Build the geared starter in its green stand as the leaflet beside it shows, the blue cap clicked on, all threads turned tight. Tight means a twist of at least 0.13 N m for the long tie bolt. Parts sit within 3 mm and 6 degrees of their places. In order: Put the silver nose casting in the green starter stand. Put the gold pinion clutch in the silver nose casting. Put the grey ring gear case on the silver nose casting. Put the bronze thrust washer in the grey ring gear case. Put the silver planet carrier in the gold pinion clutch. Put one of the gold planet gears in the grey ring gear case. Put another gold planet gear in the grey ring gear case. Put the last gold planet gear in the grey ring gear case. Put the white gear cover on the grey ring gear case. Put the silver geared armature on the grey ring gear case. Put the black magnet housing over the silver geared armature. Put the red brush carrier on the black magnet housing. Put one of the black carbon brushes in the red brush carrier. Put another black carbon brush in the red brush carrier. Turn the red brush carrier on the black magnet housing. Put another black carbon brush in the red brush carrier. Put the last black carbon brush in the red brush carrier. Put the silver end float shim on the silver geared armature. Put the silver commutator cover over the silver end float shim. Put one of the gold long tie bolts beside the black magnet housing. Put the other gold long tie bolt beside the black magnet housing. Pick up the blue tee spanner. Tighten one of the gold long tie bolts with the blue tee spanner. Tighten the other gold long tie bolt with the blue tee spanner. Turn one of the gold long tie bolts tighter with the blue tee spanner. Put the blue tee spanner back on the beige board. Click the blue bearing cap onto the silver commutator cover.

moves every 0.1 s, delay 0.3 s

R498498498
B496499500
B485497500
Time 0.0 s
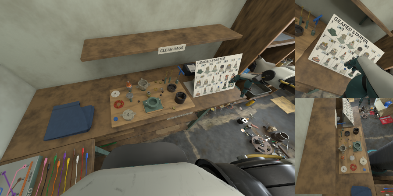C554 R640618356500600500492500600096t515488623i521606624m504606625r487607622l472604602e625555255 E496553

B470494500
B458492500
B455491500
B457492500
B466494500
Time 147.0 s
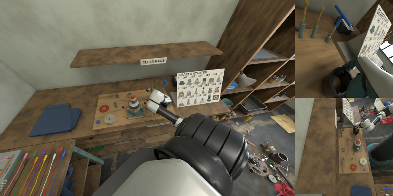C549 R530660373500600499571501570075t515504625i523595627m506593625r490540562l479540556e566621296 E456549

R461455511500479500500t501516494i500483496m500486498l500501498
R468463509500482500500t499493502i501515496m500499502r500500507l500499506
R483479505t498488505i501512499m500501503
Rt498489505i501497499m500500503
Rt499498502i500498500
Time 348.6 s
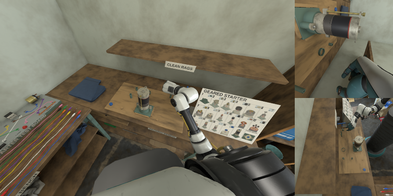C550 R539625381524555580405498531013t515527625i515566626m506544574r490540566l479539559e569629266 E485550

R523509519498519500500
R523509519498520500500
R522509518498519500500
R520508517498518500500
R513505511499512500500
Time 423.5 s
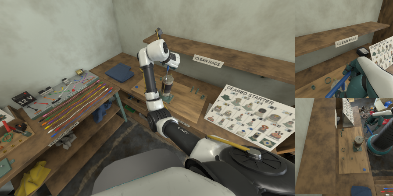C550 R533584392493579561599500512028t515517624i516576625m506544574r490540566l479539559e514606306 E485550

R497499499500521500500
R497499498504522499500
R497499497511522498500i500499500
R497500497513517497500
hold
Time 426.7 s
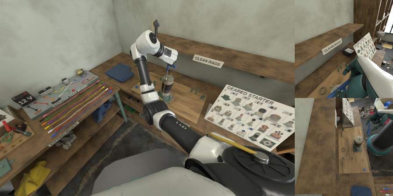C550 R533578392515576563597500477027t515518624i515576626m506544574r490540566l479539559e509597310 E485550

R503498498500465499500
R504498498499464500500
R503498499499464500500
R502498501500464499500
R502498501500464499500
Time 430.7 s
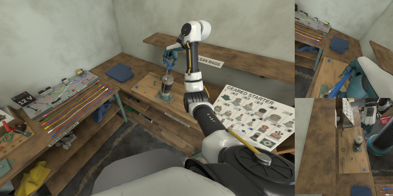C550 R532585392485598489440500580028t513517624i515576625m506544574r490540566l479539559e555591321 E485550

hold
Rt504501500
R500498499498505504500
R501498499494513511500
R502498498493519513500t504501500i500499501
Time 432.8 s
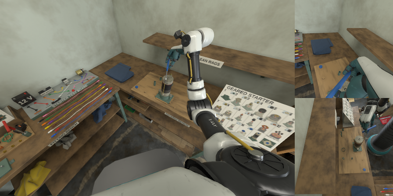C550 R532585392462592495485499599028t515517624i515577625m506544574r490540566l479539559e559598315 E485550

R500498497501522508500
R499498497500522504500
R498498498500515501500
hold
hold
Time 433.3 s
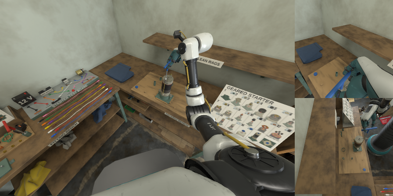C550 R532585392452587509517499599028t515517625i515577625m506544574r490540566l479539559e558604311 E485550

hold
R500498498t505503499i500498499
R499498498500501500500
hold
Rt504502500i500499500
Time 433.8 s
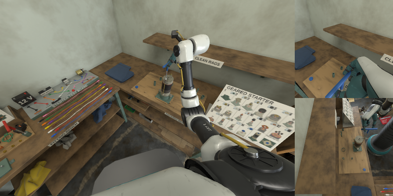C550 R532585392452587515529500596028t515517625i514576625m506544574r490540566l479539559e554606311 E485550

R499497499500502500500
R499497498500509500500
R498498498500516501500
R498498497503521506500t504503500
R499499496506522510500t504503500i500499501
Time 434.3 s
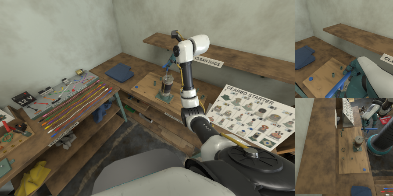C550 R532585392453587515530500595028t516517624i515576625m506544574r490540566l479539559e553606311 E485550

R500499496506523509500
R499499497503521505500
R497498498501514502500
R497498499500506500500
R499498499t506503500i499498499
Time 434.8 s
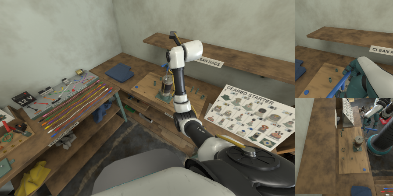C550 R533584392452580535559499581028t514517624i516577626m506544574r490540566l479539559e544611307 E485550

Ri499498499
hold
Rt506503500
Ri499499500
hold
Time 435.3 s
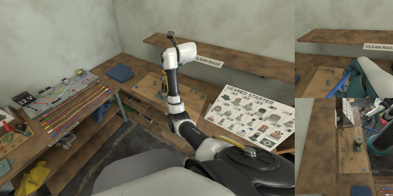C550 R533584392456579542568499573027t515517624i515576625m506544574r490540566l479539559e538612306 E485550

R499498499500502500500t505502500i499499500
R499498498500507500500t504502500
R498498498500512500500
R497498498500515501500
R497498498500514500500
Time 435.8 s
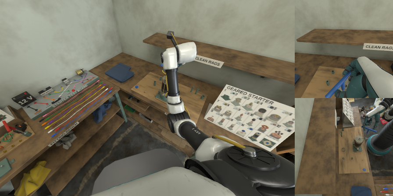C550 R533584392456580542568499573027t516518624i515576625m506544574r490540566l479539559e537612306 E485550

R498499498500510500500t504502500
hold
R500499499
hold
hold
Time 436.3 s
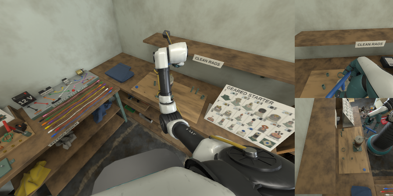C550 R533584392465579550581499558027t515517624i515576625m506544574r490540566l479539559e528611306 E485550

Ri500499499
hold
R499499500
hold
Rt503502500i500500501
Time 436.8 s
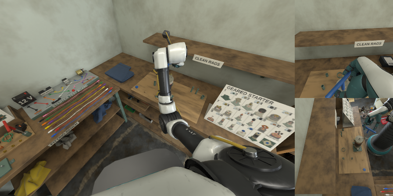C550 R533584392466579550582499557027t516517624i515576625m506544574r490540566l479539559e527611306 E485550

hold
hold
R499499499500502500500
R498499498500509500500i499500500
R497499498500517500500t503501500
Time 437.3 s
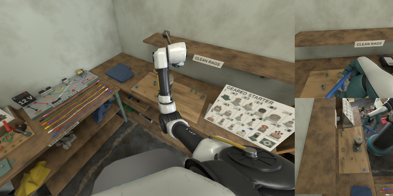C550 R533585392466579550582499557028t516517624i515576625m506544574r490540566l479539559e527611306 E485550

R496499498500521500500
R496499499500522500500
R497499499501522500500t504502500
R498499499501521501500i499499499
R498498499501515501500
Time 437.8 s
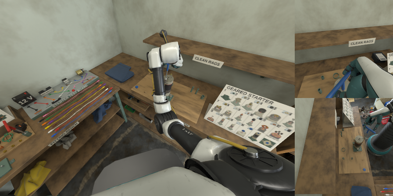C550 R533585392475580555591499542028t514517624i515577626m506544574r490540566l479539559e521609305 E485550

R499498499500507500500
Rt505502500
hold
Ri499499500
Rt506502500
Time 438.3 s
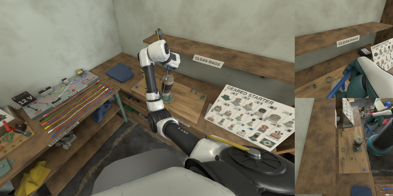C550 R533585392491579560599499516028t514517624i515577625m506544574r490540566l479539559e514606305 E485550

hold
R499499499500505500500
R498499499500513501500t506503500
R497498499500520501500t506503500
R497498499501523500500
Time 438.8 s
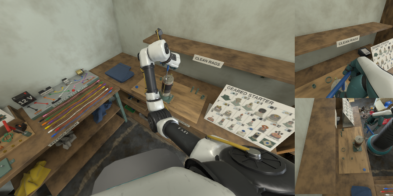C550 R533585392491579560599499516028t514517624i515576625m506544574r490540566l479539559e514606305 E485550

R497499499503523500500t507503500
R497499498507523499500i499499501
R498499498508518499500
R499499499505510499500t509504500
hold
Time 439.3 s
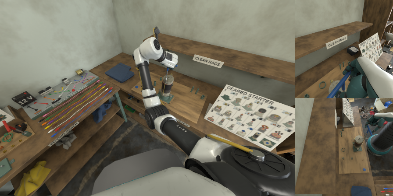C550 R533585392509579561599499487028t513517624i515577625m506544574r490540566l479539559e511601308 E485550

Rt509504500i498498499
Rt510504500i499497499
hold
R500498499499497502500
R501497499497492503500t510505500i498498499
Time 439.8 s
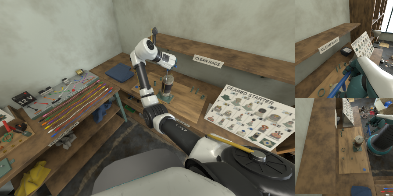C550 R533584392520574564596499471029t513517624i515577626m506544574r490540566l479539559e509600308 E485550

R502494499495484502500
R502491500495477501500t510504499
R502489499497472501500
R502489499499470501500t505503499i501500500
R502493499500470500500t498500500
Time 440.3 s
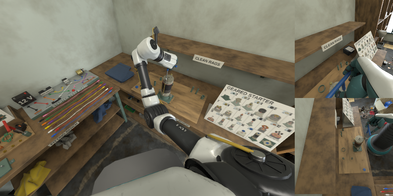C550 R533584392511577562598500483028t516517625i514576625m506544574r490540566l479539559e510601308 E485550

R502495499500470499500t493498501i501501501
R501498499500469500500t492497501
R501498500501469500500
R501498500501469500500
R501498500500470499500
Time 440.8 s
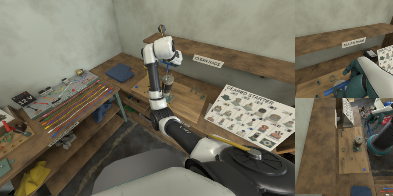C550 R533581392477579556593500538026t519519624i515576625m506543574r490540566l479539559e521607307 E485550

R500498500498470498500
R499498501496469495500
R499499501495469493500
R499501501496469492500
R499504501497469495500
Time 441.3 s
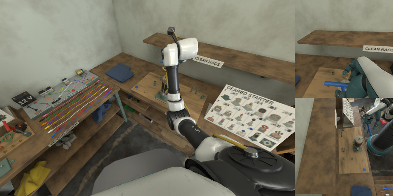C550 R533581392453581536560499580027t516518625i515576626m506543574r490540566l479539559e544608310 E485550

R499505501499469497500
R499505501499470493500
R497504501500470487500
R496501501501469489500
R496499501502470493500
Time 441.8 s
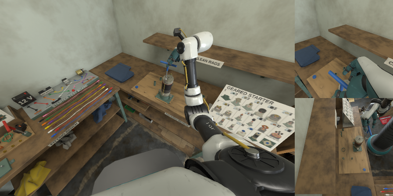C550 R532583392451587508515500599027t516518625i515576626m506543574r490540566l479539559e559603312 E485550

R498498500503474491500
R498497498506478486500
R496497498509480483500
R496497497510480482500
R496498497511480482500
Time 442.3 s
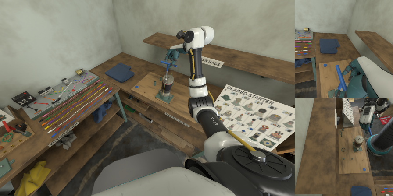C550 R532585392468594488464499593027t516518625i515576626m506543574r490540566l479539559e560595317 E485550

R497499497513481483500
R497498497515480484500
R498498496516478485500
R498499495517478486500
R498500495517479487500
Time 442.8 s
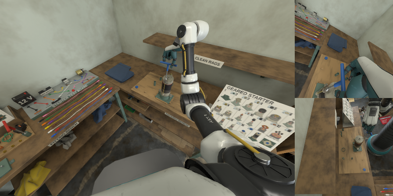C550 R532585392499600501435499576027t516518625i515576626m506543574r490540566l479539559e551593320 E485550

R498499497512487492500
Rt497500500
Rt496500499
Rt495500499i501499499
Rt494500499
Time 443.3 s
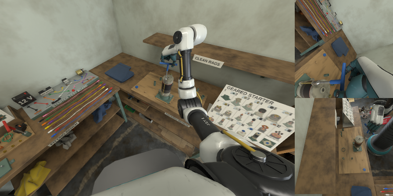C550 R532585392516594531413499549028t518517625i514577626m506543574r490540566l479539559e549599317 E485550

R499498498502494498500
R499498497505486496500t494500500
R500498497508480495500t493500500i501499500
R501499497508478496500t496503500i501497500
R501499497507477497500t498508499i502493500m500500497r500500498l500500498
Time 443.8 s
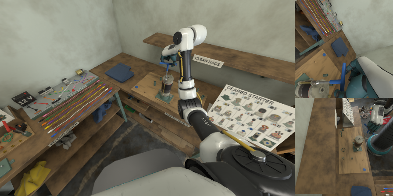C550 R532585392516593532412499547028t517517624i514577625m506543574r490540566l479539559e549599317 E485550

R501499498506477499500t499511498i502490499r500500497
R500498498504481500500t499508499i501492500m500500497r500500497l501500497
R499498498502490500500t498504500i501496500m500500497r500500497
Rt497500500i501500500m500500497r500500497l500500498
Rt496500500m500500497r500501498
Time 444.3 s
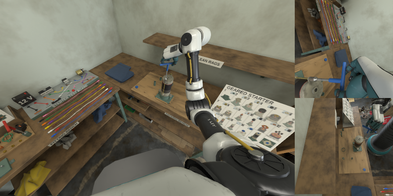C550 R532585392506588548401500513023t518520624i515573625m506544572r490540564l479539558e559598316 E485550

Rt496499500i500501500m500500499l500501499
R499498499500501500500t496504500i500497500m500500501r500501500
R499493499498511500500t497506499i501496500m500500501
R498487500495520500500i501495500m500500499r500501499
R497481500494520500500t497505499i501495500l500500499
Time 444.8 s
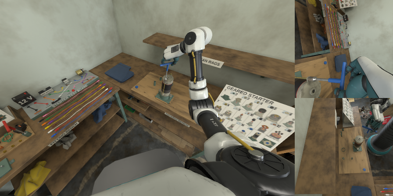C550 R532585392502587550400500505023t519520624i515573625m506544568r490541561l479540555e561597315 E485550

R497480500494512501500t497504500m500501498
R497487500497495504500t499504500i500497500r500500499
R497495501500481506500t500503500i500497500
R498499502499485508500t500501501m500499508r500499506l500499506
R495498503494497509500t500502501i500497501
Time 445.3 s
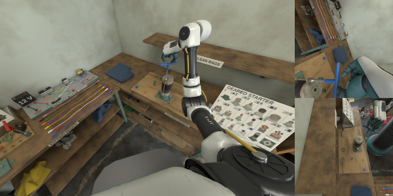C550 R532579392512590541404500528014t516526624i516567625m506544567r490542560l479540554e553595319 E485550

R493498503492504508500t500503501
R493497501495503505500t500505500i500496500
Rt499505500i500493500
Rt499505500
R501499498t500501500i500498500
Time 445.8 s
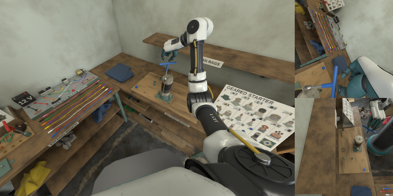C550 R529578394495593535402489516008t516530625i516564626m507543574r490540565l478539560e558591320 E485550

R500498499t501506498i501494498m500500498r500500499l501500499
Rt500501499i500498499m499500500r500500501l501500500
Rt500505499i501494499m500500499r500500499l500500499
R498498498t500504499i501496499m500500497r500500497l500500497
hold
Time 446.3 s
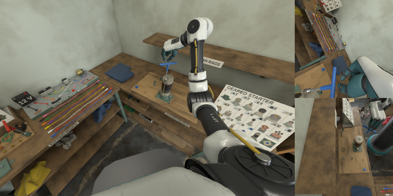C550 R529578394494594534402487517000t515536624i516556625m507543574r490541565l479539560e559590320 E485550

Rt499498501i499503501m500500502r500500502l500500501
Rt500498501m500500503r500500502l500500502
Rr500500502
Ri500501500r500500501l500500501
hold
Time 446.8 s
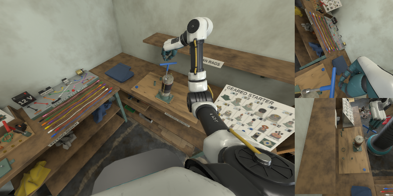C550 R529578394494594534402488517000t515540623i517553625m506543572r490540563l479539557e558590320 E485550

hold
hold
hold
hold
R498498501496503503500
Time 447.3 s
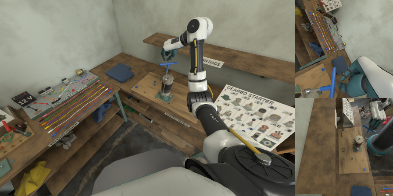C550 R529578394494594534402488517000t515538624i516555625m506543574r490540566l478539560e558590320 E485550

R496499503493505506500
R495499505491506508500
R495498505490507508500
R495497505490507508500
R495498504491507508500
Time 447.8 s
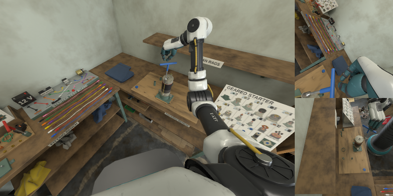C550 R528578395490595528404484522000t515538624i516556625m506543574r490540566l478539560e558589321 E485550

R495499504491507508500
R496500504492506507500
R497504502494504505500
R498509500
R499512498
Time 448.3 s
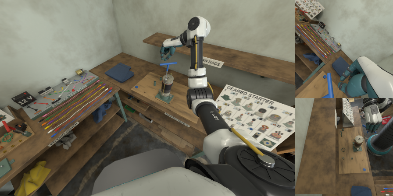C550 R525579397479597513410476537000t515538624i516556625m506543574r490540566l478539560e558587322 E485550

R498510497
R497505493
R495501489
R494498484
R496498480
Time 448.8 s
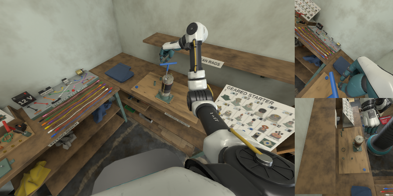C550 R524584397477597510412474540000t515538624i516556625m506543574r490540566l478539560e558589321 E485550

R501498477
R507499476
R513499477
R518498480
R522498486t503496501
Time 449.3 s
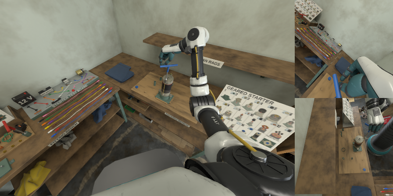C550 R524584389477597511412474540000t515538624i516556625m506543574r490540566l478539560e562594317 E485550

R525499493t503494502
R526499501t503493503
R526500509t503491503
R520499517t502493502
R513498522t500498500
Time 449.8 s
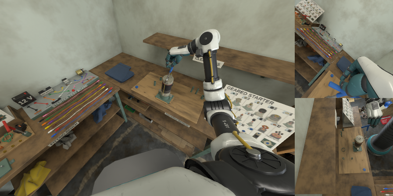C550 R534583383477597511412474539000t514543623i516556626m506543574r490540566l478539560e577594311 E485550

R504498525
R498498525t498501500
R492498521t498501500
R490498516t499502499
R489498510
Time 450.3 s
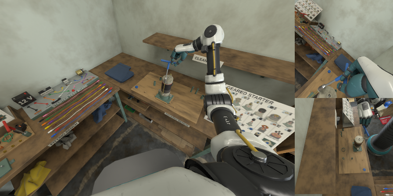C550 R541584393476597510412474539000t517535625i516556625m506543574r490540566l478539560e575589315 E485550

R491497506
R496495501t500501500
R502491497
R503485496
R501481497
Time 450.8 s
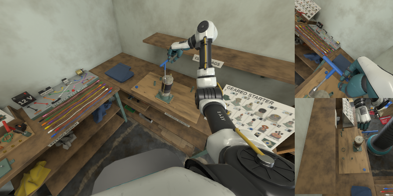C550 R537584400476597510412474539000t515537624i516555625m506543574r490540566l478539560e566585321 E485550

R499485498
hold
hold
hold
hold
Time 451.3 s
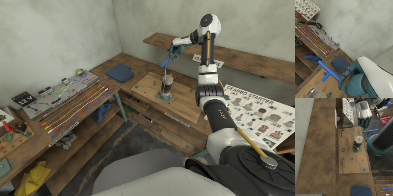C550 R538578399477597510412474539000t515538624i516555625m506543574r490540566l478539560e566582322 E485550

hold
hold
R499497498
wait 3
R496498496502504497500t500494500i499506500
R493498494503508493500t500484500i499516500
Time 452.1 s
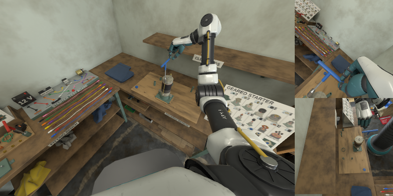C550 R538578399477597510412474540000t515538624i516555625m506543574r490540566l478539560e566582322 E485550

R490498493503510491500
R489497494503510490500
R489498494503510490500
R489498495504509491500
R490498495503509491500
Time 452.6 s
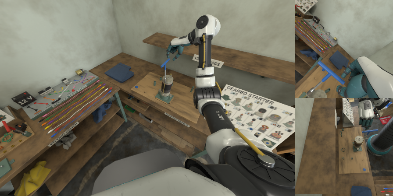C550 R536578398485598515414480546015t515526625i515568625m506543574r490540566l478539560e563586321 E485550

R491498494503510491500
R490498494503510491500
R489498494504510490500
R489497495504510490500
R490498495503510490500
